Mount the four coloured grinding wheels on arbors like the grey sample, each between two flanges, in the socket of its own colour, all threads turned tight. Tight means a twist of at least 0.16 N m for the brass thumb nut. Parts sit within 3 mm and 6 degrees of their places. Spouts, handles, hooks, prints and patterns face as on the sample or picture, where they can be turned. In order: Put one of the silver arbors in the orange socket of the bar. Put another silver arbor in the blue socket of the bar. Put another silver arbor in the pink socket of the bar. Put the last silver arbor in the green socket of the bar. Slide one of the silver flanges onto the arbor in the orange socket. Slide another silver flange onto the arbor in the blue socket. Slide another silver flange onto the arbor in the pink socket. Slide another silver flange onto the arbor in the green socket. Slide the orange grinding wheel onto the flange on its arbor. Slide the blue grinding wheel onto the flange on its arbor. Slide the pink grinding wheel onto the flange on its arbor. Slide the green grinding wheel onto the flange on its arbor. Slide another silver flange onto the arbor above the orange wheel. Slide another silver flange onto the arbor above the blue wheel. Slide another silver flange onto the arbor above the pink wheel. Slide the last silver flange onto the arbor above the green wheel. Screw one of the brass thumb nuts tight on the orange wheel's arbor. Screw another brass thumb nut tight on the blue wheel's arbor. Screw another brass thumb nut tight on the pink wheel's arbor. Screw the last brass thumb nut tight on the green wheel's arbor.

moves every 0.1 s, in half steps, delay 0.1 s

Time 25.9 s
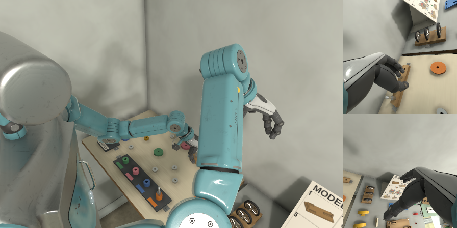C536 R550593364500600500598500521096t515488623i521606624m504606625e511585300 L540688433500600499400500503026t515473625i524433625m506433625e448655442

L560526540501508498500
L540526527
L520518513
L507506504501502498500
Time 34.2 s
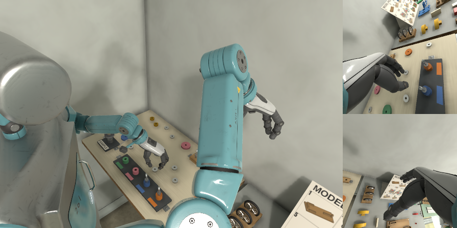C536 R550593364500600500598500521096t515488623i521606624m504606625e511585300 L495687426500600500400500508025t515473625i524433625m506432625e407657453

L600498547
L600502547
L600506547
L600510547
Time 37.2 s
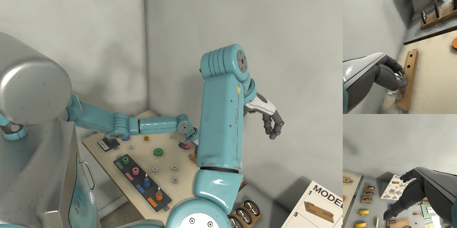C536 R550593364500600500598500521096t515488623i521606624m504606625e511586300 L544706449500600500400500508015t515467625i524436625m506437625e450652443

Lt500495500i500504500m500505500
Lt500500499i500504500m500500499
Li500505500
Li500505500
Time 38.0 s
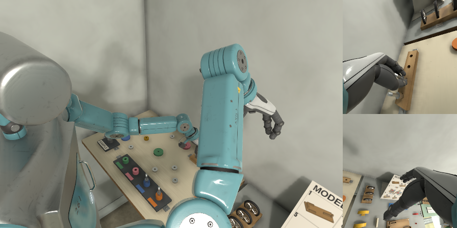C536 R550593364500600500598500521096t515488623i521606624m504606625e511586300 L544703449500600500400500508009t516464624i524441625m506439625e449652444

L454470492t500494499i500503499m500504499
L426478487
L404482480t500493498i499504499m500505498
L394486479t500491497
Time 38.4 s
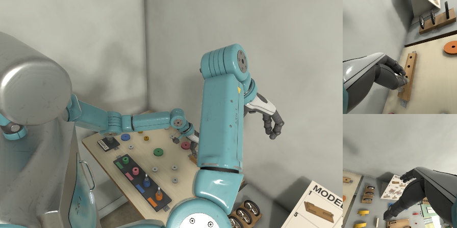C536 R550593364500600500598500521096t515488623i521606624m504606625e511586300 L533697447501600500400501508008t516464624i524442625m506439625e435655450

L391490480t500490497m500506498
L389492479
L389494479t500491497
L389498479i499504498m500506497e392486510
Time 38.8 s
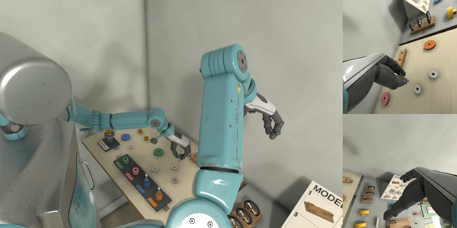C536 R550593364500600500598500521096t515488623i521606624m504606625e511586300 L510695443501600500400501508007t516463624i524442625m506439625e412655455

L388500481e391480502
L388502481
L389502479
L394506479
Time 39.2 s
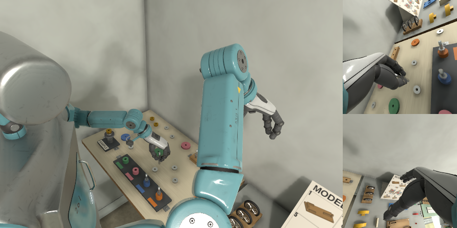C536 R550593364500600500598500521096t515488623i521606624m504606625e511585300 L487695439501600500400501508007t516463624i524442625m506439625e389650454

L399510482
L420516486
L445518490
L473514495
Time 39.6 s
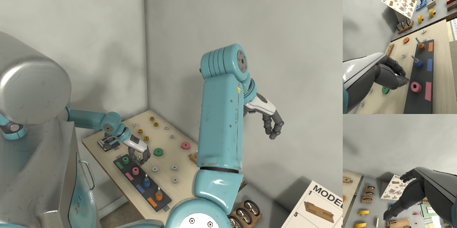C536 R550593364500600500598500521096t515488623i521606624m504606625e511585300 L468697435501600500400501508007t516463624i524442625m506439625e372643450

Lt499494498i500502500m500504498
hold
L500500500
hold
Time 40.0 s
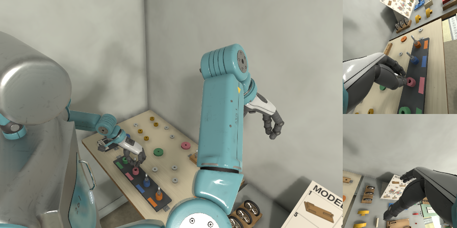C536 R550593364500600500598500521096t515488623i521606624m504606625e511585300 L466698435500600500400500508008t515464624i524442625m506439625e371643449

hold
L498502499
L498504499
L500508500
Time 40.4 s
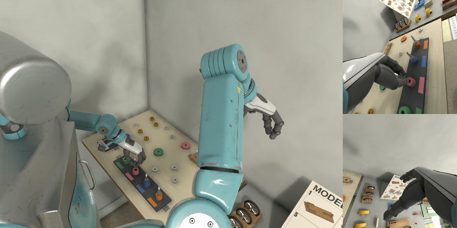C536 R550593364500600500598500521096t515488623i521606624m504606625e511585300 L466699435500600500400500508008t515464624i524442625m506439625e371643449

L500510500
L500510500
L500508500
L500508500
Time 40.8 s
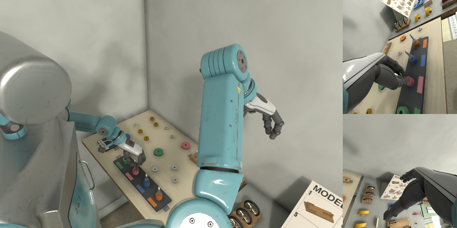C536 R550593364500600500598500521096t515488623i521606624m504606625e511585300 L466701435500600500400500508008t515464624i524442625m506439625e371644448

L500510500
L500510500
L500510500
L500510500
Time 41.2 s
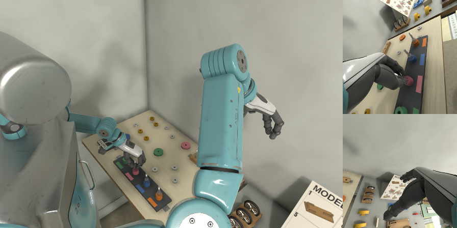C536 R550593364500600500598500521096t515488623i521606624m504606625e511585300 L466703435500600500400500508008t515464624i524442625m506439625e371644448

L500510500
L500508500
L500506500
hold
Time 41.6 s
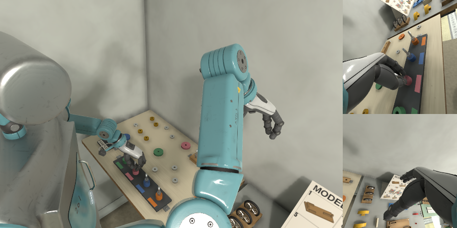C536 R550593364500600500598500521096t515488623i521606624m504606625e511585300 L466704435500600500400500508008t515464624i524442625m506439625e371645447

hold
hold
L499502502t500497499i500501499m500503499
Lt500499500i500501500m500501500
Lt500501500i500499500m500499500
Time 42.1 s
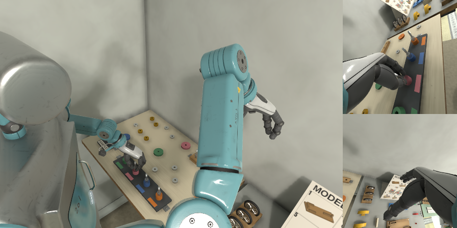C536 R550593364500600500598500521096t515488623i521606624m504606625e511585300 L466704435500600500400500508009t515464624i524442625m506439625e371645447

L500496500t500502500i500498500m500498500
L500474500t500502500i500497500m500497500
L502448501t500503500i500497500m500497500
L506436501t500507500i500493500m500494500
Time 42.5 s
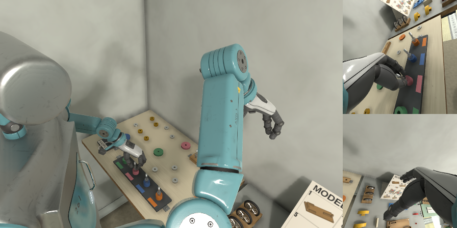C536 R550593364500600500598500521096t515488623i521606624m504606625e511585300 L466699435500600500400500508014t515467624i524439625m506436625e371643449

L516436504500498500500m500496500
L545448514500494500500t500505500m500499500
L575462525500492500500
L598476532500490500500
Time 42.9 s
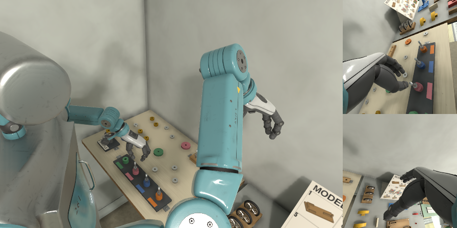C536 R550593364500600500598500521096t515488623i521606624m504606625e511585300 L475688438500600500400500505025t515473624i524434625m506433625e380644455

L606486534500490500500e608534526
L608494535500488500500
L608498535500488500500
L610500536501488498500
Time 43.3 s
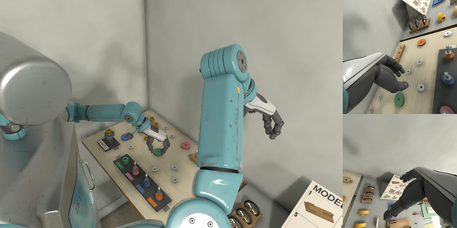C536 R550593364500600500598500521096t515488623i521606624m504606625e511585300 L497687445499600500400499496025t515473624i524433625m506433625e403650459

L611504534501488498500
L611508534501488498500
L609510533501490498500
L604516533501490498500
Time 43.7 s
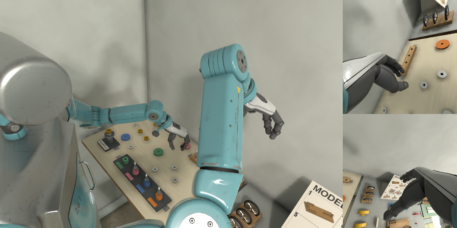C536 R550593364500600500598500521096t515488623i521606624m504606625e511585300 L519688452499600500401499488025t515473624i524433625m506433625e425653456

L598520532502490496500
L576524523502492496500
L553524516501494498500
L527516509
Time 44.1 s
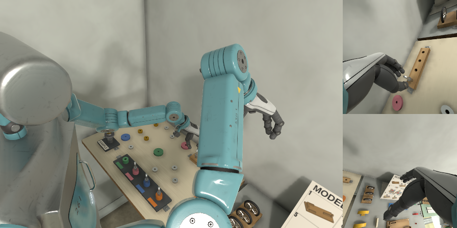C536 R550593364500600500598500521096t515488623i521606624m504606625e511586300 L536693457499600500402499482025t515473624i524433625m506433625e440652450

hold
hold
hold
L500512500
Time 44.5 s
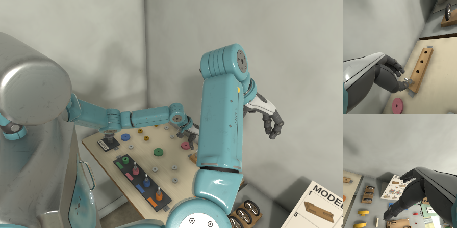C536 R550593364500600500598500521096t515488623i521606624m504606625e511586300 L537694458500600500402500482025t515473624i524433625m506433625e441652450

L500524500
L500536500
L500538500
L500538500
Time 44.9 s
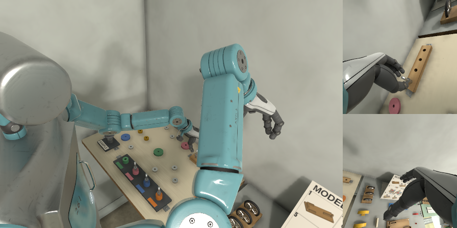C536 R550593364500600500598500521096t515488623i521606624m504606625e511586300 L537700458500600500402500482025t515473624i524433625m506433625e441654448

L500534500
L500524500
L500516500
L500508500
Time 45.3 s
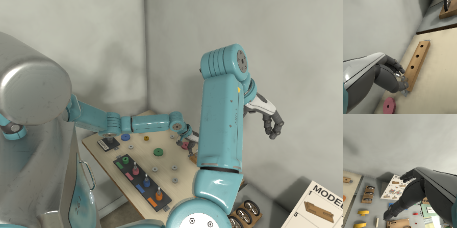C536 R550593364500600500598500521096t515488623i521606624m504606625e511586300 L537705458500600500402500482025t515473624i524433625m506433625e441655447

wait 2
L500500500t500496500i499502500m500502500
Lt500494500i499504500m500504500
Lt500494500i500504500m500504500
Lt500495500i500504500m500504500
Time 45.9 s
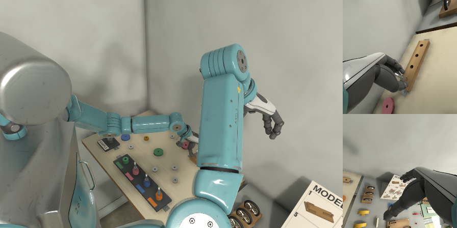C536 R550593364500600500598500521096t515488623i521606624m504606625e511586300 L537706458500600500402500482018t515469624i524436625m506436625e441655447

Lt500496500i500504500m500504500
Lt500496500i500504500m500504500
Lt500495500i500504500m500505500
Lt500501500i500505500m500499500
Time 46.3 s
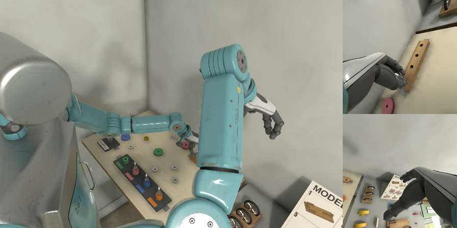C536 R550593364500600500598500521096t515488623i521606624m504606625e511586300 L537706458500600500402500482011t515466625i524440625m506440625e441655447

Lt500496498i500501499m500501499
L500498500t501492497i499502499m500503498
L500482500t501491497i499501499
L496466498
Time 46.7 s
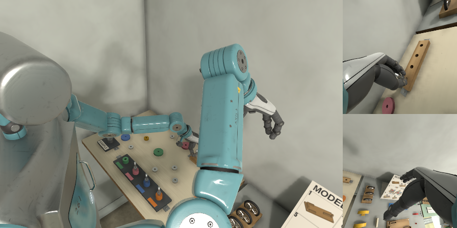C536 R550593364500600500598500521096t515488623i521606624m504606625e511586300 L537705458500600500402500482009t515464624i524441625m507440625e441655447

L481462497t500494498
L461470498i499503499
L434476498
L412482493
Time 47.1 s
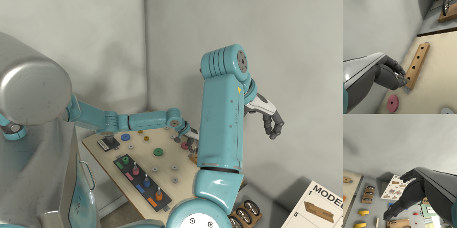C536 R550593364500600500598500521096t515488623i521606624m504606625e511586300 L531698457500600500402500482009t515464624i523441625m507440625e433655451

L399486491t500492498i500504499m500505498
L396490492t501491498
L395492491
L395494491t501491497
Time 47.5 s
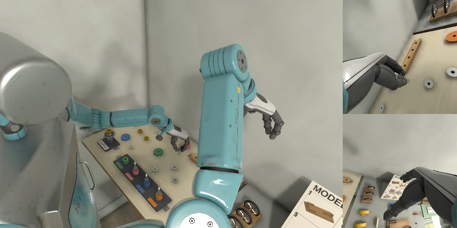C536 R550593364500600500598500521096t515488623i521606624m504606625e511586300 L511695456500600500402500482008t515464624i524441625m507440625e412654456

L395496491i499504498
L394496493e394470502
L394498493
L395500491
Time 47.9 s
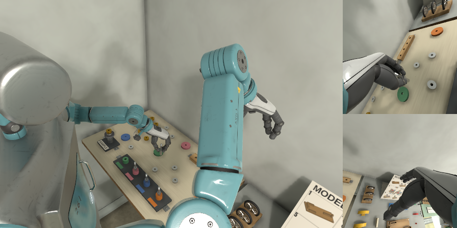C536 R550593364500600500598500521096t515488623i521606624m504606625e511586300 L488694454500600500402500482008t516464624i524441625m507440625e389647457

L395502491
L395504491
L396508492
L404512494
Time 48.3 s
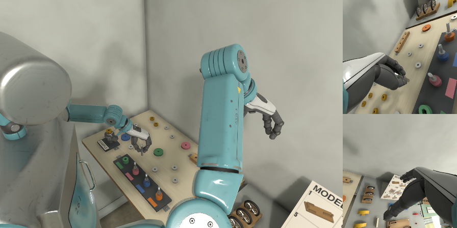C536 R550593364500600500598500521096t515488623i521606624m504606625e511586300 L467695452501600500402501482008t516464624i524441625m507440625e368639450

L424516495
L448518496
L474512498
hold
